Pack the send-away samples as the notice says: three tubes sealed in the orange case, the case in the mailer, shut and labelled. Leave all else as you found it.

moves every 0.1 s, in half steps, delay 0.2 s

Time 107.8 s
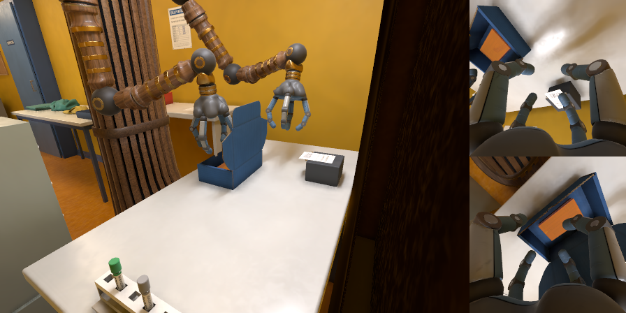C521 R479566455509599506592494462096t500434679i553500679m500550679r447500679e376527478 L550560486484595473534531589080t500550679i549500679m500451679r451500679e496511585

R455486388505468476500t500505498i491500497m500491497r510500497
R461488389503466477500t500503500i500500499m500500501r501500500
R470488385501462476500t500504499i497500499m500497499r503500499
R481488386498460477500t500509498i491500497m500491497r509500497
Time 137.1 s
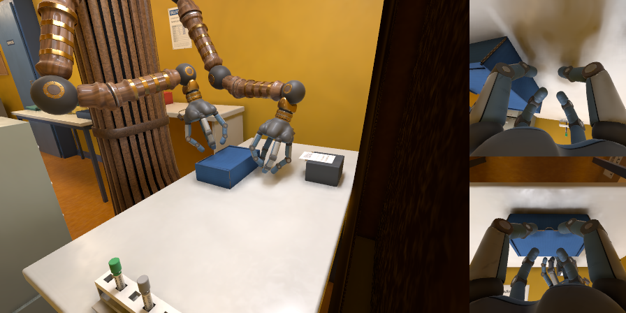C521 R474573474530594482593476526065t500458679i542500679m500542679r458500679e371515423 L523588452461591484592539499034t500542679i543500679m500488664r458500679e481513541

R512462495496476512500t500504500m500496500e526502502 L512446495m500508492
R521460488495466515500i496500499r504500499e538502499 L508442497500496500500m500508492
R533460478495460520500t500506498i490500496m500491497r510500496 L504458500502484501500m500508492
R540462468495456524500t500501500i498500500m500499500r501500500 L503480504504470504500m500507492
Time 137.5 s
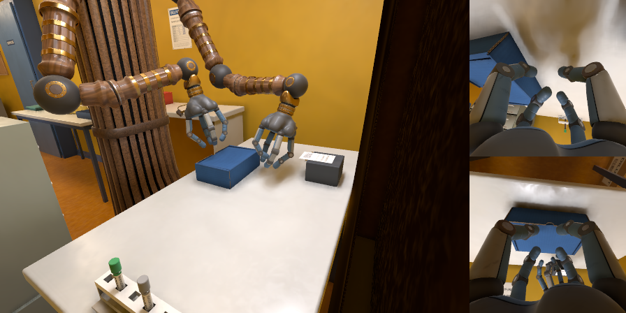C521 R475567473527595484591481537056t500463679i537500679m500539679r464500679e374515423 L525581450462591483592539499024t500542679i543500679m500499655r458500679e483512540

R543468459497452525500t500499501i502500501m500500501r497500501 L501492507505456507500m500507492
R545474449497452523500i505500502 L505494509505448507500m500507491
R545480440498452521500 L507496512505444509500m500506491
R543484432502450519500 L509494513505444509500m500506491
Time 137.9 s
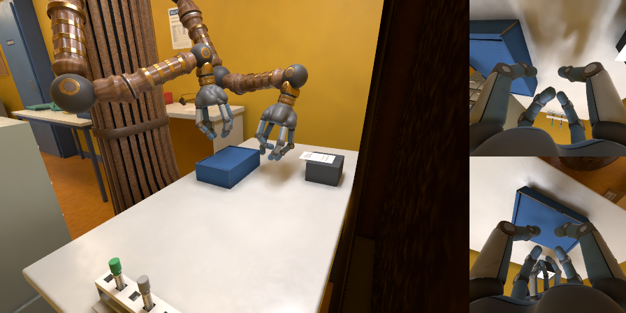C521 R483560466514598488575497566050t500466678i533500678m500535678r467500678e387514421 L527575450464591478589541520015t500542679i543500679m500508645r458500679e480514542

R536488422504448515500 L512496517504446511500m500505491
R526494415504448511500 L514496516502446514500m500505491
R516498412504448506500 L518494518501444516500m500505491
R509500413505448503500 L519494520501446516500m500504491
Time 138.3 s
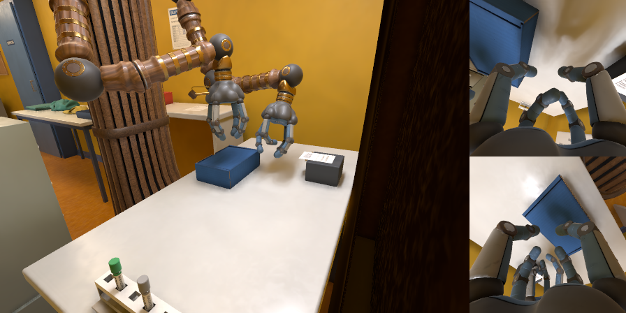C521 R493556451503600492544506590052t500464679i535500679m500536679r464500679e400503409 L529574453469589467569545556007t500542679i543500679m500515634r458500679e474518548

R501502420504448500500 L521496521500446518500m500504491
R495504428504450500500 L522498522500446518500m500504492
R493506445504458500500 L527496522499448520500m500504493
R494504462503466499500 L529496523498448521500m500504494
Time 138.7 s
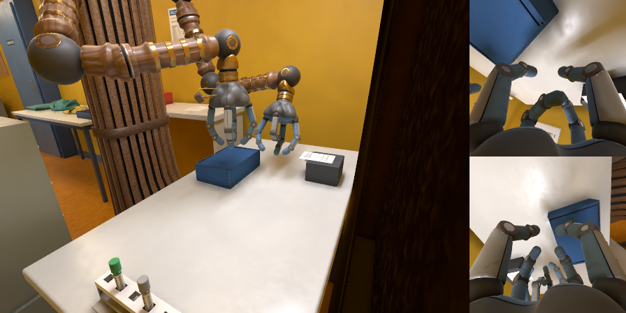C521 R496557432502600496505504600052t500464679i535500679m500536679r464500679e398491395 L534573456475586455534551579002t500542679i543500679m500520623r458500679e470520552

R494504472500478500500 L531496524496448522500m500503495
R494504481498490499500 L528496525495448524500
R495502491499496497500 L530496526495450524500
L532496525494450526500
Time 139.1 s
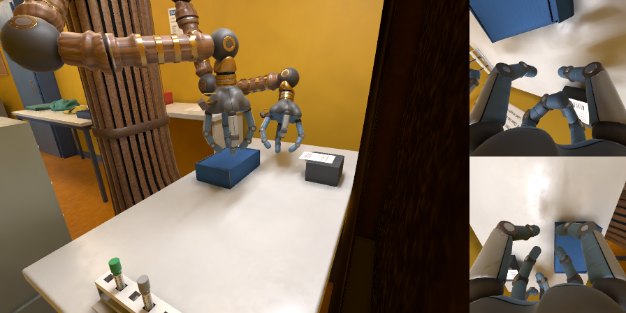C521 R494558422502600499479502598052t500464679i535500679m500536679r464500679e395485388 L541573460481582445491554584000t500542679i543500679m500525615r458500679e466522556

L533498523493450528500
L533498523493452528500
L531498522490452529500
R498500504 L532498520489452530500
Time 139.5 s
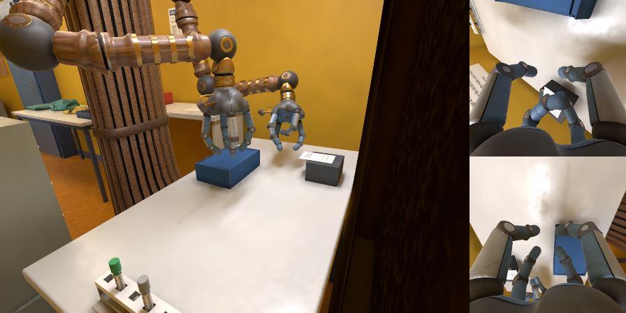C521 R494559421503600498477502597052t500464679i535500679m500536679r464500679e393485388 L548572465488576436449551570000t500542679i543500679m500526614r458500679e464523560

L532498520489454530500
L531498519487456531500
R499498502 L529500519486456533500
L527500518486456533500
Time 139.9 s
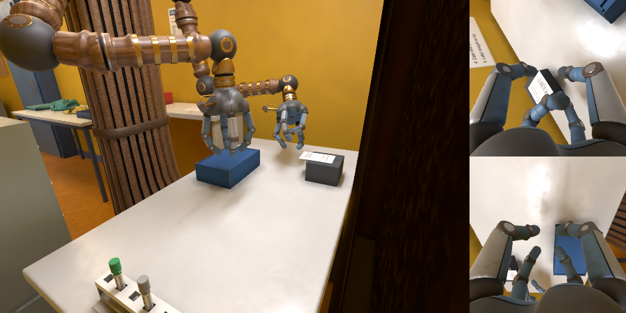C521 R494559421503600498477502597052t500464679i535500679m500536679r464500679e393485388 L556571469496569428418539542000t500542679i543500679m500526614r458500679e462524562

L526500515483458534500
L523502511482460536500
L520502510482460536500
L516502508480462537500
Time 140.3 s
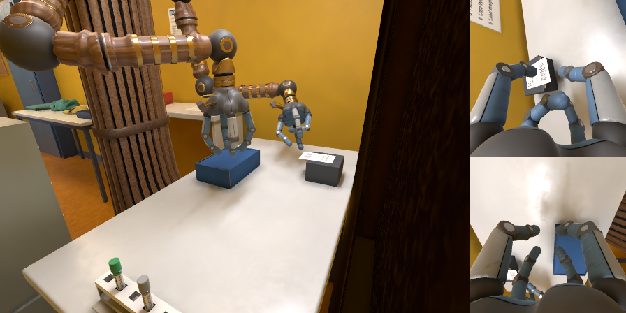C521 R494559421503600498477502597052t500464679i535500679m500536679r464500679e393485388 L562571472505560420402518508000t500542679i543500679m500526614r458500679e461524564

L513504506480464537500
L509506504480466537500
L505504503481472533500
L503504499485478526500
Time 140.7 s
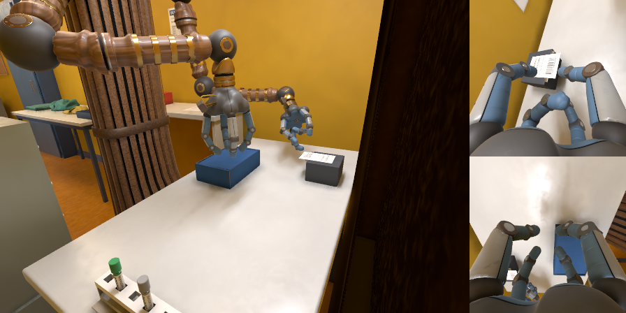C521 R494559421503600498477502597052t500464679i535500679m500536679r464500679e393485388 L567572473513551415403488478000t500542679i543500679m500526614r458500679e459525566

L499504497488484519500
L497502501492490512500
hold
L499498502
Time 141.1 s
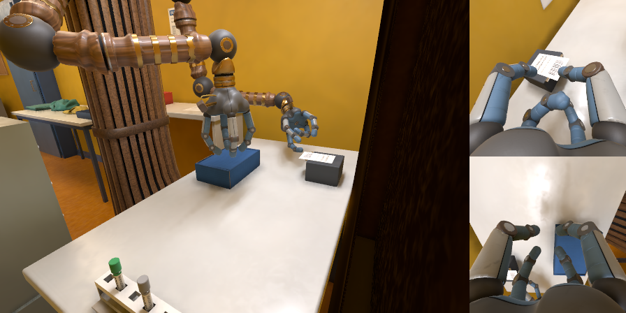C521 R494559421503600498477502597052t500464679i535500679m500536679r464500679e393485388 L568573473518544412414464465000t500542679i543500679m500526614r458500679e457525567

L500498500500500500500
hold
hold
hold
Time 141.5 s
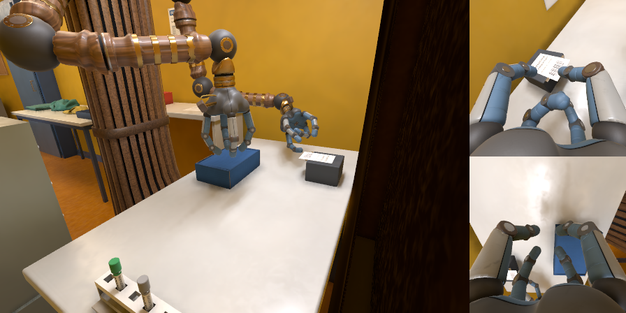C521 R494559421503600498477502597052t500464679i535500679m500536679r464500679e393485388 L568573473519543412415462464000t500542679i543500679m500526614r458500679e457525567

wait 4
R501498503
hold
hold
hold
L494506490
L489514477
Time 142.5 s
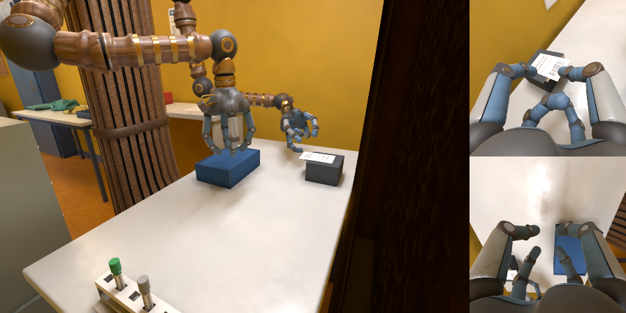C521 R494559421503600498477502597052t500464679i535500679m500536679r464500679e393485388 L568573473518543412415462464000t500542679i543500679m500526614r458500679e457525567

L487518467
L486518464
L488514470
L491512478
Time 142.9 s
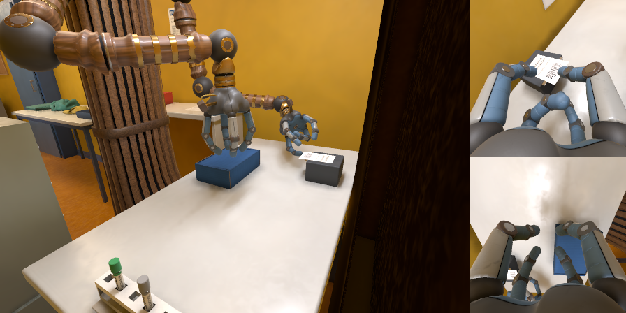C521 R494559421503600498477502597052t500464679i535500679m500536679r464500679e393485388 L567576468518543412415462464000t500542679i543500679m500526614r458500679e457525566

L491508482
L492506485498500499500
L495504491
L498500499
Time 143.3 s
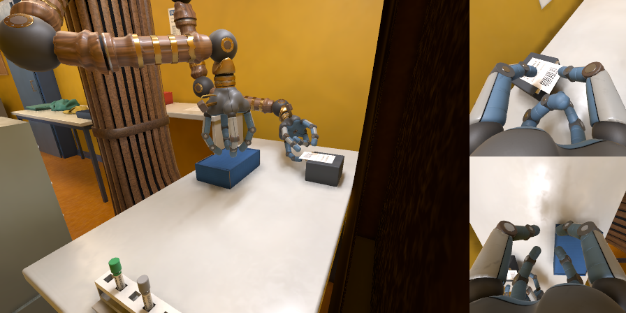C521 R494559421503600498477502597052t500464679i535500679m500536679r464500679e393485388 L565579462518543412415462464000t500542679i543500679m500526614r458500679e458525565

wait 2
Li495500501r505500501
hold
Li495500501r505500501
Li495500501r505500501
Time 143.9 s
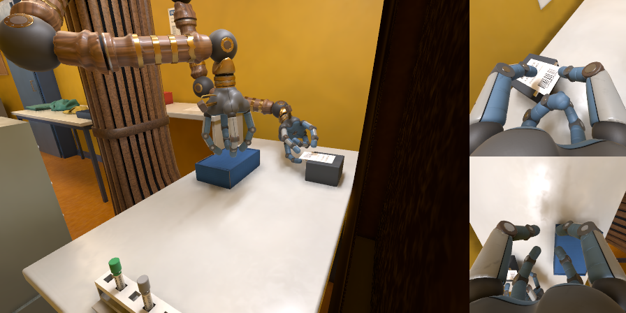C521 R494559421503600498477502597052t500464679i535500679m500536679r464500679e393485388 L564580461519542411415462464000t500542679i542500679m500526614r458500679e458525564

Li495500501r505500501
Li495500501r505500501
Li495500501r505500501
Li495500501r505500501
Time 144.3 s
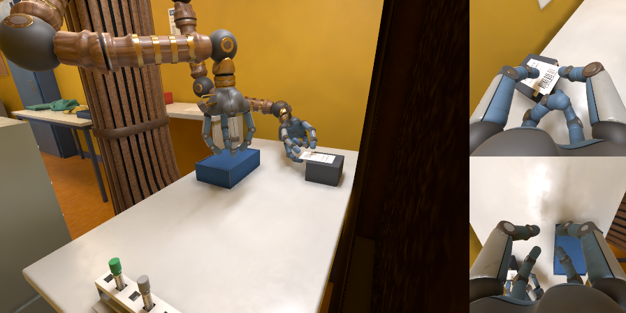C521 R494559421503600498477502597052t500464679i535500679m500536679r464500679e393485388 L564580461519542411415462464000t500542679i536500681m500526614r465500681e458525564

Li495500500r505500500
Li495500500r505500500
Li495500500r505500500
Li495500500r505500500
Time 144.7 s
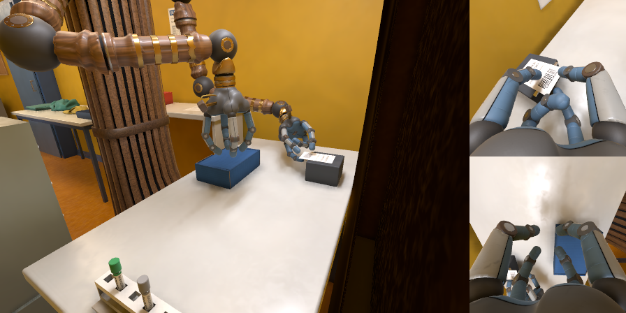C521 R494559421503600498477502597052t500464679i535500679m500536679r464500679e393485388 L564580461519542411415462464000t500542679i530500682m500526614r470500682e458525564

Li495500500r505500500
Li494500500r506500500
Li493500499r507500499
Li492500498r508500498
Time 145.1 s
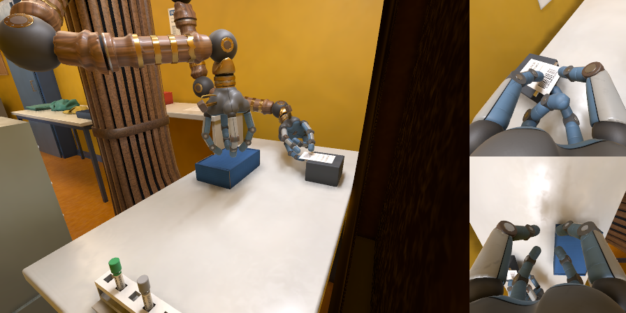C521 R494559421503600498477502597052t500464679i535500679m500536679r464500679e393485388 L564580461519542411415462464000t500542679i524500682m500526614r476500682e458525564

Li491500496r510500496
Li491500496r510500496
Li491500496r509500496
Li493500497r507500497
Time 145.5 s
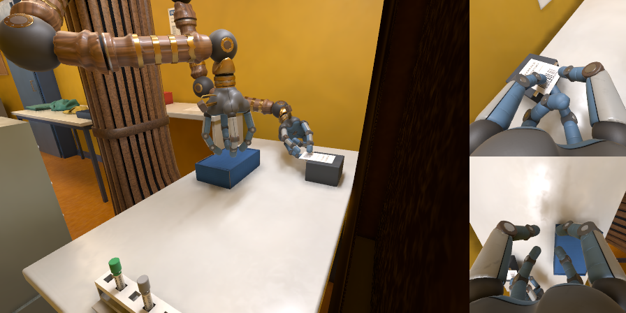C521 R494559421503600498477502597052t500464679i535500679m500536679r464500679e393485388 L564580461519542411415462464000t500542679i515500680m500526614r485500680e458525564

Li492500497r506500497
Li492500496r509500495
R498498504 L499498502i491500495r511500493
R506496514 L499490502i489499494
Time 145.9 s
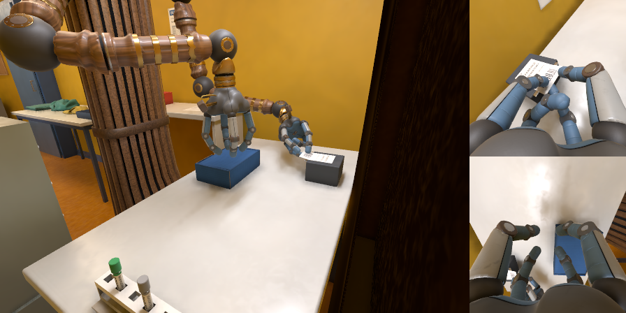C521 R494559421503600498477502597052t500464679i535500679m500536679r464500679e393485388 L564580461519542411415462464000t500542679i510500678m500526614r491500678e458525564

R516494530 L499478502i489499493
R530492548 L498468504r511500493
R540492564 L495462506
R546494578 L494454508
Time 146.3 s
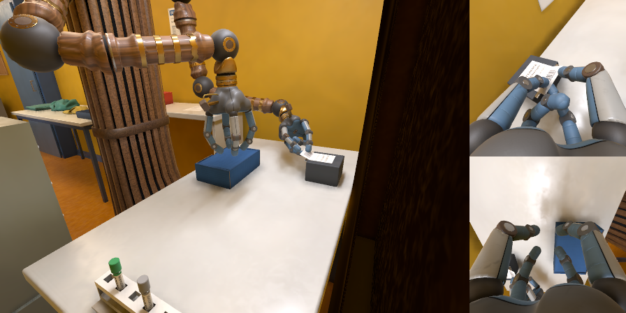C521 R496558424503600499477502597052t500464679i535500679m500536679r464500679e396486389 L564578461519542411415462464000t500542679i509499678m500526614r492500677e458525565

R551498583 L493446505
R544500578 L493438505
R535502564 L490436506
R524504545 L489434508
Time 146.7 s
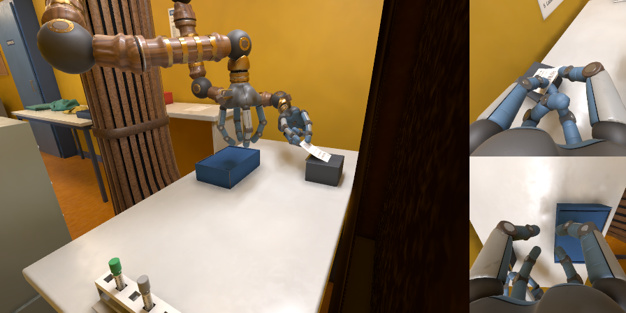C521 R506557439503600498477502597052t500464679i535500679m500536679r464500679e410487395 L563568462519542411415462464000t500542679i508499677m500526614r493500676e455526567

R514504529 L486432511500500500500
R505502516 L472432526503500504500
L452438548508500506500
L432454567512502508500
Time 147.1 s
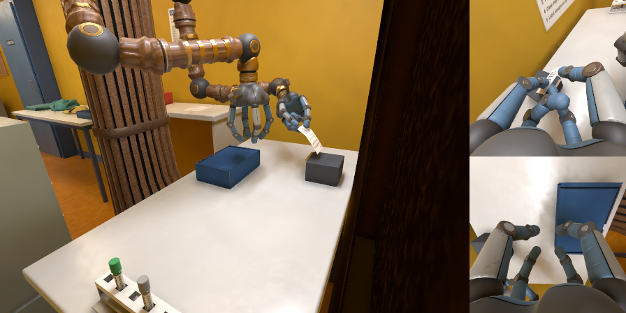C521 R512559450502600498477502597052t500464679i535500679m500536679r464500679e419488401 L561553463519543412415462463000t500542679i508499677m500526614r493500676e452526569

L419474574513502509500
L410492574515502510500
L405504571515502510500
L402512563513502509500
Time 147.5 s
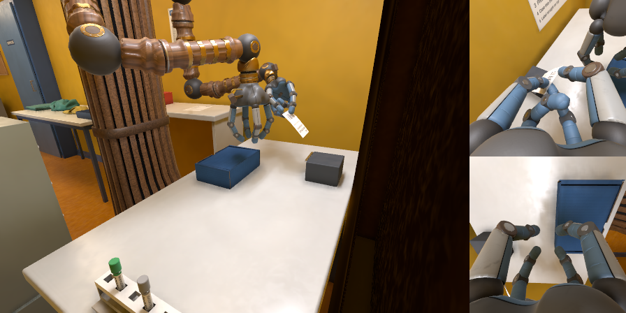C521 R512559451503600498477502597052t500464679i535500679m500536679r464500679e419489401 L548544477517551416417461460000t500542679i508499677m500526614r493500676e442527578

L397520556513502509500
L392524543510504507500e429480568
L389526530e426474573
L387530507496502498500
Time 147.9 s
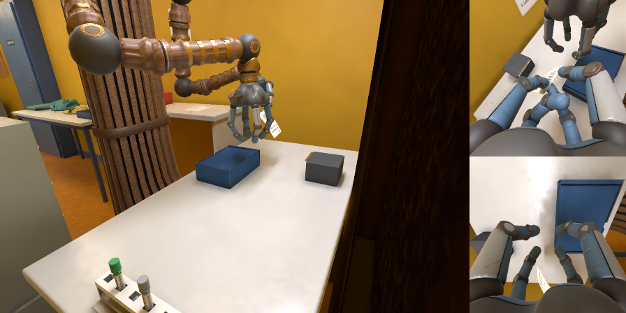C521 R512559451503600498477502597052t500464679i535500679m500536679r464500679e419489401 L526546491513561422420460455000t500542679i508499677m500526614r493500676e426525591

L389530481489502495500
L403526452482502491500
L421522430477502489500
L444520423478502487500
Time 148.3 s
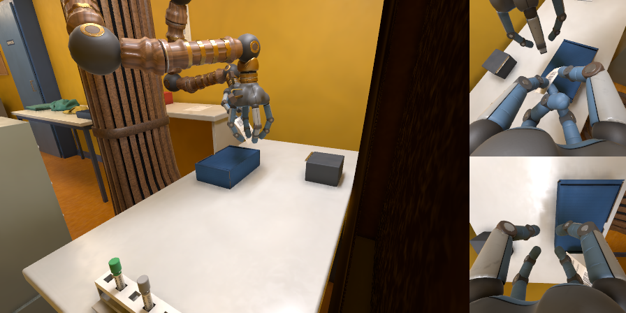C521 R512559451503600498477502597052t500464679i535500679m500536679r464500679e419488401 L502552492512560421419460457000t500542679i508499677m500526614r493500676e408518607

L465518431481502488500
L483516449487500494500
R499498502 L493516470493500496500
L495512487
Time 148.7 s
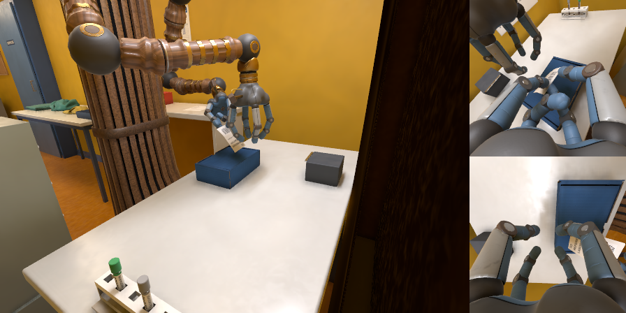C521 R512559451503600498477502597052t500464679i535500679m500536679r464500679e420488401 L489556476516546413415462464000t500542679i508499677m500526614r493500676e403516610

hold
hold
hold
L500498500
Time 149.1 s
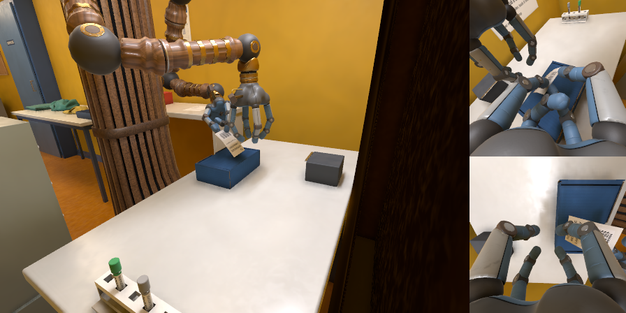C521 R512559451503600498477502597052t500464679i535500679m500536679r464500679e420488401 L488559472517543411414462465000t500542679i508499677m500526614r493500676e405517609

hold
hold
L504504497495498502500
L509508495492496503500
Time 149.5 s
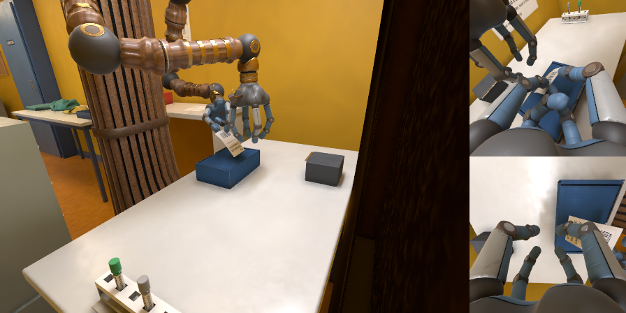C521 R512559451503600498477502597052t500464679i535500679m500536679r464500679e420488401 L488559472517543411414462465000t500542679i508499677m500526614r493500676e405517609

L509512495494496504500
L506514496496496503500
L501516498497498501500
R496502503 L497516501
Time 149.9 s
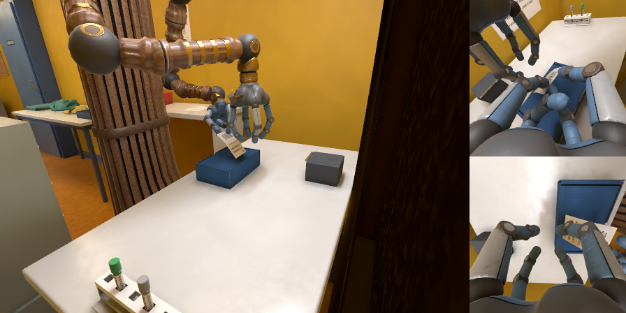C521 R512559451503600498477502597052t500464679i535500679m500536679r464500679e420488401 L490561471518540410416459465000t500542679i508499677m500526614r493500676e406517608

R490516506 L493516505
R483530512 L488518510
R477540515 L486518511
R477542515 L485516508
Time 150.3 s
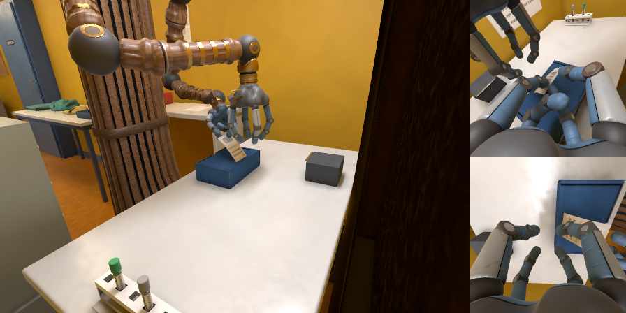C521 R512560451503600498477502597052t500464679i535500679m500536679r464500679e419489401 L490564470518539410416458465000t500542679i508499677m500526614r493500676e407517609

R478542514 L488518507
R480538513500502500500 L488520507
R487532509 L489520508
R494524504500500500500 L490516506e507500508
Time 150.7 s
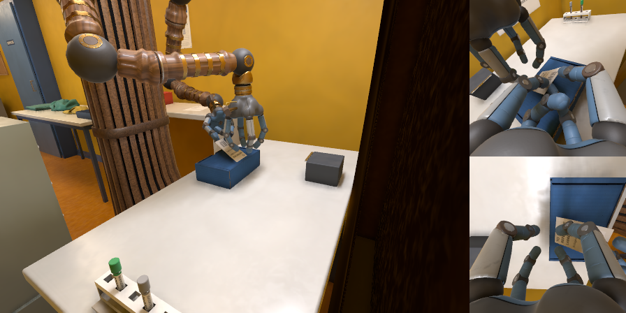C521 R507570454503600498477502597052t500464679i535500679m500536679r464500679e415494404 L487568472518539410416458465000t500542679i508499677m500526614r493500676e406517610

R496520503 L496510504
R496520503
R496518503
R496514503
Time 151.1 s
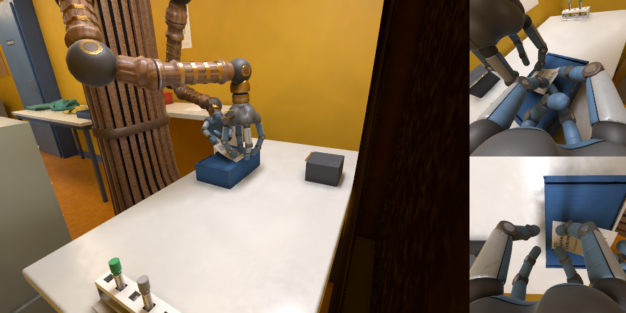C521 R505576455503600498477502597052t500464679i535500679m500536679r464500679e413496405 L486572473518539410416458465000t500542679i508499677m500526614r493500676e406516612

R497512501
R497510501
Ri502501501m501502501
hold
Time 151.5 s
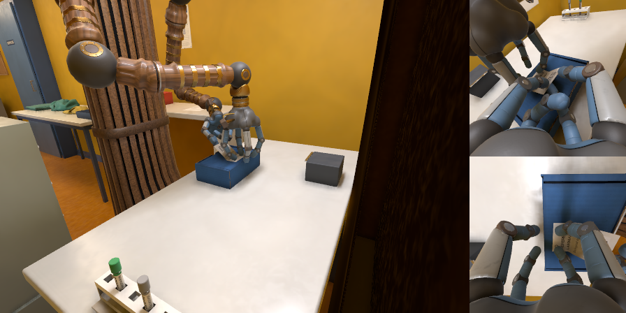C521 R505578456502600499477502597050t500464679i534499678m499534678r464500679e413497406 L486572473518539410416458465000t500542679i508499677m500526614r493499676e407516612

Ri503502502m502503502 Li505500501r495500501
hold
Ri504502502 Li505500501r495500501
Ri504503502m502504502 Li505500501r495500501
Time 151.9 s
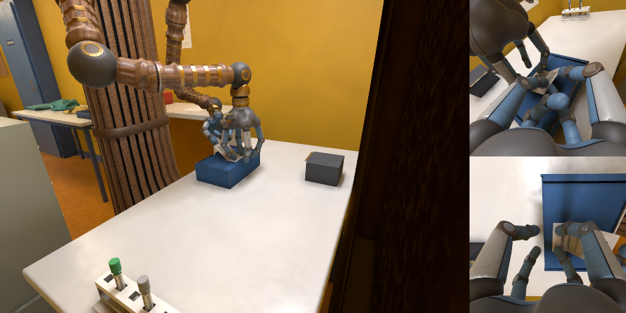C521 R505578456502600499477501597050t500464679i534499678m499534678r464500679e413497406 L486572473518539410416458465000t500542679i510499677m500526614r492499676e407516612

Ri504503503 Li505500501r495500501
Rm503504503 Li505500501r495500501
Ri505503503m503504503 Li505500501r495500501
Li505500500r495500500
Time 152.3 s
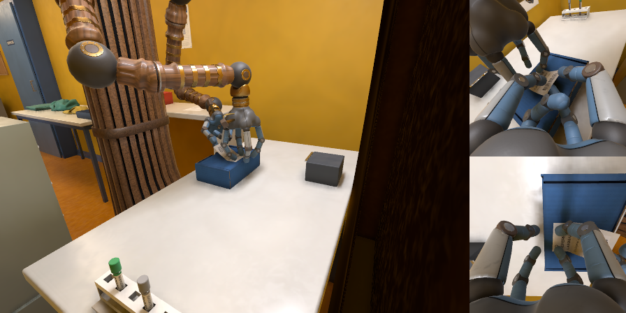C521 R505578456502600499477502597050t500464679i534499678m499535678r464500679e413497406 L486572473518539410416458465000t500542679i516499679m500526614r486499677e406516612

Rm503505502 Li505500500r495501501
Li505500500r496501501
Ri505503503 Li505500500r498501502
Ri506503503m503505502 Li505500500r502501501
